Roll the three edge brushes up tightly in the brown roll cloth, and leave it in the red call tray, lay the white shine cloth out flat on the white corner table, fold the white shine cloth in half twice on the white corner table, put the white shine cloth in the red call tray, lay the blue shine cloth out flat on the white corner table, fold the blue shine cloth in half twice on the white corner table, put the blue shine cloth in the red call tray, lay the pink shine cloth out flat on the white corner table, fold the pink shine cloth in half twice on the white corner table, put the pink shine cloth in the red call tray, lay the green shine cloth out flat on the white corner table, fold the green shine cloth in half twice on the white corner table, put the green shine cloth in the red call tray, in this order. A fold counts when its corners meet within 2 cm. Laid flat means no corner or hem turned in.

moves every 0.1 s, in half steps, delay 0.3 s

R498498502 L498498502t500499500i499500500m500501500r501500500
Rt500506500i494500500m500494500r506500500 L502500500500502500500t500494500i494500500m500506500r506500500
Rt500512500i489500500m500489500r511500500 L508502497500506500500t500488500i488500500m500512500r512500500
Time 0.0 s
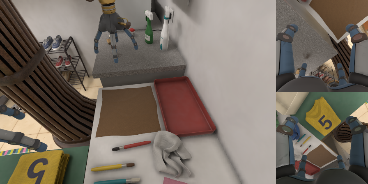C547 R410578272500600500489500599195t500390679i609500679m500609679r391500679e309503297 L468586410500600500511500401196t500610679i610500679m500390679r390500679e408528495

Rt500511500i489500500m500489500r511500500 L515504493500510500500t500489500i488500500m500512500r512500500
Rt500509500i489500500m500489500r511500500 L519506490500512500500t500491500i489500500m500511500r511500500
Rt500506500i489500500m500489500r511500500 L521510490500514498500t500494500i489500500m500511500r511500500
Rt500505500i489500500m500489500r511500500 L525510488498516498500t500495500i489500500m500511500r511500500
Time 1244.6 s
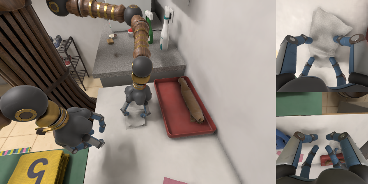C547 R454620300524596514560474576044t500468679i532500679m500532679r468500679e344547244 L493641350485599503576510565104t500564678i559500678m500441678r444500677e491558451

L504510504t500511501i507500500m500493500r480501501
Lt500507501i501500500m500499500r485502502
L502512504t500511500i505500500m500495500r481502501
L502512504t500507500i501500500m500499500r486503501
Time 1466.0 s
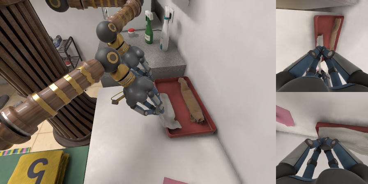C547 R516612324560578484555474580000t500492679i511500681m500511681r487505684e399563262 L508609375560580495552466579000t500507682i511498684m500490682r489499681e493546478

R470530500502500496500e471528492 L468534499500498496500
R470530498502500496500 L468532499500498496500
R470530498500500496500 L468534499502500496500
R470528500500498496500 L470530498
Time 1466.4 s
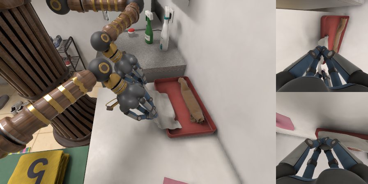C547 R510619323563576485554472580000t500492679i511500681m500511681r487505684e392568260 L501616374562579496551464578000t500507682i511498684m500490682r489499681e493551473

R472528500500498496500 L470530500502500496500e498516478
R472528500500500496500 L470530498e496516476
R472526498500500496500 L470530498500500496500e496520476
R472524498500500496500 L470528498500500496500e496518476
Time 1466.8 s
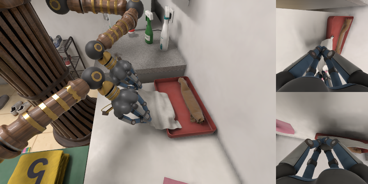C547 R504626322565574486552470580000t500492679i511500681m500511681r487505684e384574258 L495624373564577497549462578000t500507682i511498684m500490682r489499681e493556468

R472522500500500496500 L470526500e498500470
R474516500 L472520500500500498500e499478466
R472516500500500498500 L472520500500500498500e499488466
R474514500e476510498 L472516500500498498500e499488464
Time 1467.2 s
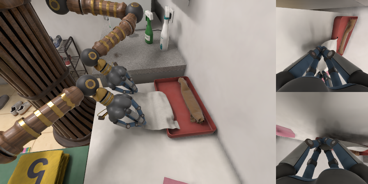C547 R498632322568572485551469580000t500492679i511500681m500511681r487505684e377580257 L488630372566575497548461578000t500507682i511498684m500490682r489499681e492558462

R474514498500500498500e474506498 L472514500e497480464
R474508500 L474512500502500498500e495486468
R472510500500500498500 L472514500e496506472
R474506500 L472508498e495490466
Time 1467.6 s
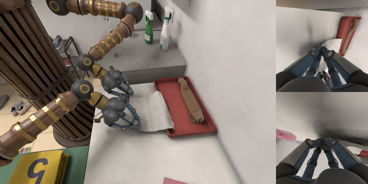C547 R492635321569571486550468580000t500492679i511500681m500511681r487505684e371582256 L483635372568574497547460579000t500507682i511498684m500490682r489499681e492553455

R472506498 L470508498e495478462
R470502498 L470504498e493482464
R466506501 L466506501e493486464
R464502499 L464502499e491476459
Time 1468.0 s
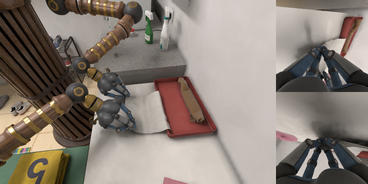C547 R487637320570570486550467580000t500492679i511500681m500511681r487505684e365583255 L477637371568573498547459578000t500508683i511499684m501490682r489499681e491551447

R466502499 L466502499e491484463
R470502500e474500498 L470502498e489484465
R476504500 L476504500e491484469
R482498499e484494499 L484498499e492478475
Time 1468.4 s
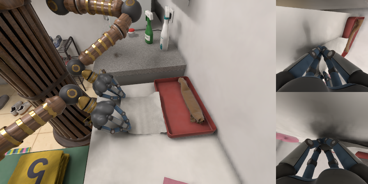C547 R479638320570570486550467580000t500492679i511500681m500511681r487505684e358584254 L469638370568573498547459578000t500508683i511499684m501490682r489499681e489547439

L488502503e495492488
hold
hold
hold
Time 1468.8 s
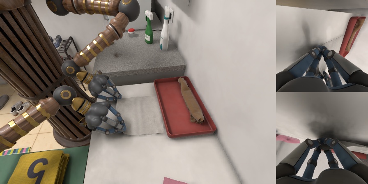C547 R474639319570570486550467580000t500492679i511500681m500511681r487505684e354583254 L465639370568573498547459578000t500508683i511499684m501490682r489499681e488544433

Rm500465475
hold
hold
hold
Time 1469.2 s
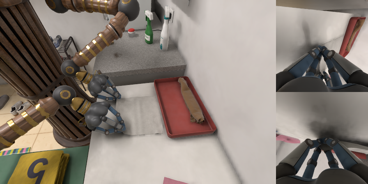C547 R474640319570570486550467580000t500492679i511500681m500511681r487505684e354583254 L465639370568573498547459578000t500508683i511499684m501490682r489499681e488544433

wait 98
R494498502 L494500500
R488498501 L490500501
R484498501 L484500501
R480498502 L482500501498500498500
R480500502 L482500501
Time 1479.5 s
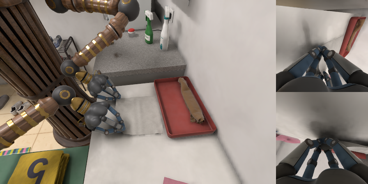C547 R473640319570570486550467580000t500492680i511499681m500511681r488505683e353583254 L464640370568573498547459578000t500508683i511499684m501490682r489499681e487545433

R482500499 L484500501
R486498499 L486500499e495494484
R490498501r539496474 L490500501i460501474r535501476e495484482
Rt500515490i475501482m500475482r529496481 Lt500482489i470501481m499525483r525501483e497488490
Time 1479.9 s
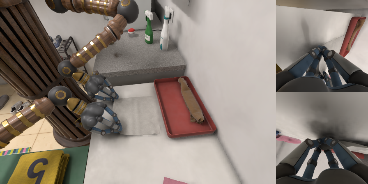C547 R469640319570570486550467580000t500492680i511499681m500511681r488505683e349583254 L460640369568573497547459578000t500508683i511499684m501490682r489499681e486546430

R496498502t500499497i494501492m500494492r508496491 L498498502t500499495i492501491m499504494r507501492
Rt500490499i508501498m500508498r494496496 Lt500507495i510501497m499492497r492500498
Rt500488500i509501498m500509498r491495497 Lt500512498i510501495m499490497r491500498
R500498502502498500500t500488501i509502500m500510500r492496497 Lt500513499i510501496m499489499r491499500
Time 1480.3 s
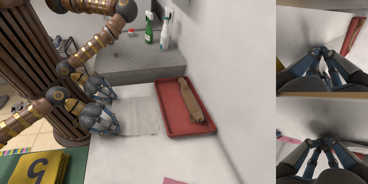C547 R468640319570570486550467580000t500491679i512499680m500511680r487505683e348584253 L459640369569573497547459578000t500509682i512499684m501490681r489500680e485544428

Rt500495501i505500501m500505501r495498500 Lt500508499i505501498
R498498500500500500500t500500501i501500501r499499500 Lt500501499i501500500m500498501r498500500
R498498502t500501500i499500500m500499500 Lt500498500r501500500
Rt500505498i493500497m500493497r507500497
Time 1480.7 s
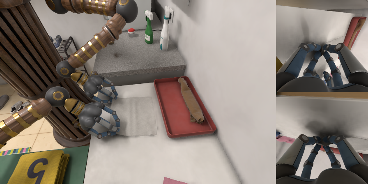C547 R468640319570571487549466580022t500478679i521500678m500520678r480500678e347583253 L459640369568573497547459578023t500522679i521500678m500479678r480500678e485544428

Rt500508496i488500494m500488494r512500494 L498498502
R498496502t500506497i491500496m500492496r508500496 Li499500500
Rt500502499i497500499m500498499r503500499
Rt500499501i501501501m501501501r499500501 L498498502
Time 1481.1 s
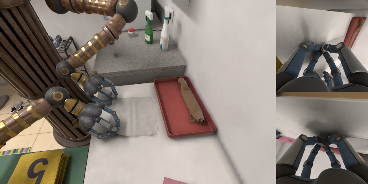C547 R468640318570571487549466580012t500483677i515500676m500515676r485500676e348583253 L459640369568573497547459578021t500520679i521500678m500480679r480500679e485544428

Rm501502501r498500501 Lt500503500i503500500m500497500r497500500
R498498502t500498501i503500501m501503501r497500501 L498498502
R496496500t500495501i506500502m500506502r494500502 L496498502m500498500
R492496499t500494501i508500502m500507502r492500502 L494498502
R490498499t500495501m500506502 L492498503
R488498497r496500501 L490498503e495490490
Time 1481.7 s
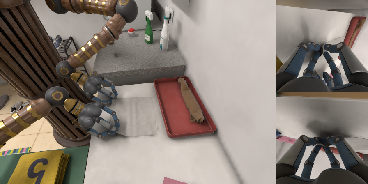C547 R468639318570571487549466580013t500483678i515500677m500516677r485500676e347583253 L459640369568573497547459578025t500522679i522500678m500478679r478500678e485544427

R486498497 L486498503e492480481
R480500496500500502500 L480498504e490480475
R477500494502500504500 L476500504e490488477
R475492494 L476494502e490490479
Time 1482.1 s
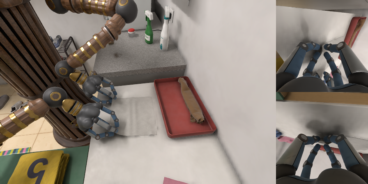C547 R466639317570570487549466580025t500477679i522500679m500522679r478500678e344581253 L457639369568573497547459578026t500523679i523500679m500477679r478500679e484542425

R473496494502500502500 L476498504
R475498494502498504500 L480498504e493498485
R479496492502498506500 L486496503e493482483
R481496493 L490492505500500504500e495474492
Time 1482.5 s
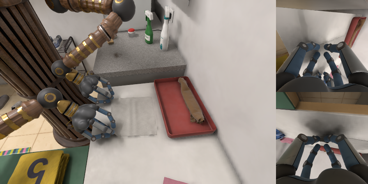C547 R461639316568572487550466580025t500477679i522500679m500522679r478500678e338579252 L452639369569573497547459578026t500523679i523500679m500477679r478500679e482541420

R486494495504498504500 L494488506498500506500
R491490493507498507500 L497482508497500510500
R495484492507498509500 L497476508497502514500
R497476492509496511500 L499472508497502516500
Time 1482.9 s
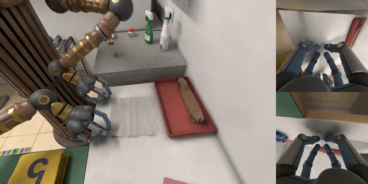C547 R456639314566574490550466580025t500477679i522500679m500522679r478500678e334574250 L449638370567574497548460578026t500523679i523500679m500477679r478500679e481537418

R497468492511496513500 L499470508495502516500e518458547
R497466492511496513500 L499472508495502516500
R499468492511498513500 L499474508497502516500
R500474494509498511500 L498480506499500512500
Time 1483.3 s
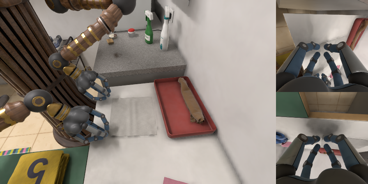C547 R455635312561579496551465578025t500477679i523500679m500522679r478500678e335563247 L449634371559581495552467579026t500523679i523500679m500477679r478500679e485530428

R500482498505498508500 L500486504499500508500
R500490500502498502500
hold
hold
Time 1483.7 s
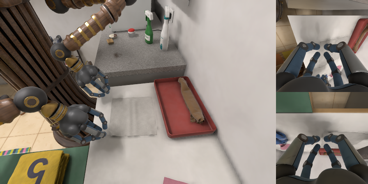C547 R455629310553584503553464577025t500477679i523500679m500522679r478500678e337552245 L448629372551586492556474579026t500523679i523500679m500477679r478500679e488527436

hold
hold
hold
hold
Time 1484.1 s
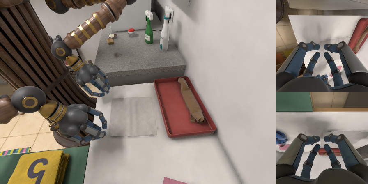C547 R455628310553585504553464577025t500477679i523500679m500522679r478500678e336552245 L448628372550586492556475579026t500523679i523500679m500477679r478500679e488526437

L498500504
R500500504
L500500504
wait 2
R506496506500500504500t500497500i503500500m500503500r497500500 L508496499498500504500t500503500i503500500m500497500r497500500
R515496509503500508500t500491500i509500500m500509500r491500500 L518496497498502506500t500509500i509500500m500491500r491500500
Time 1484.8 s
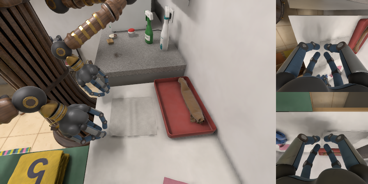C547 R455629310553585504553464577025t500477679i523500679m500522679r478500678e337552245 L448629372550586492556475579026t500523679i523500679m500477679r478500679e488527437

R525496512503500512500t500486500i514500500m500514500r486500500 L528496496499502510500t500514500i514500500m500486500r486500500
R529496516501500514500t500484500i517500500m500517500r483500500e570470498 L533496491499502512500t500516500i517500500m500482500r482500500e512488547
R531496518501502516500t500483500i518500500m500518500r482500500 L537496491499504514500t500517500i518500500m500481500r481500500
R533494517503502518500t500483500i519500500m500519500r481500500 L539496491497504516500t500517500i519500500m500481500r481500500
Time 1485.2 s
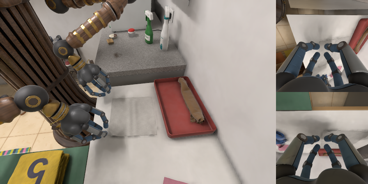C547 R457629311550587505554465576036t500472679i527500678m500527679r473500678e344549245 L451629371547588491558477578036t500529679i528500678m500473679r473500678e490526443

R538494519503500518500t500487500i515500500m500515500r485500500 L541496489497504516500t500513500m500486500r486500500
R537496517503500518500 L541496489497504514500
R535496517503500516500 L539498491497504514500
R531496516503500516500 L537496491499502514500e503502538
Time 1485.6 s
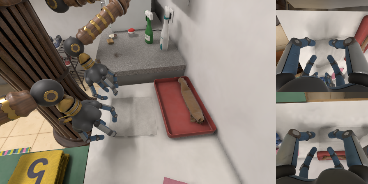C547 R465628314538592506559470575079t500450679i549500678m500548679r451500678e361544246 L460628369536593490562484577080t500550679i549500678m500451679r451500678e492524455

R529498516503502516500e564490517 L535498491499502514500e502502530
R531500516503502514500 L535500491497504512500e504508530
R533502517503500514500 L537502491497504512500
R531506518503500516500 L537506491499502514500
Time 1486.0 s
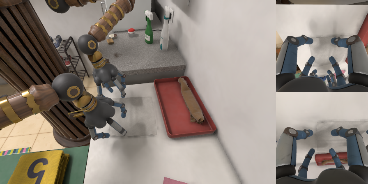C547 R472628318526596509563476574090t500445679i555500678m500555679r445500678e375541249 L468628366526596489565492576090t500555679i554500678m500445679r445500678e493525463

R533506515503500516500 L537508491499502514500
R533508515503502516500 L537508491497502514500
R529510516501502514500 L535508491497502512500
R527510516501500512500 L532510493499504512500
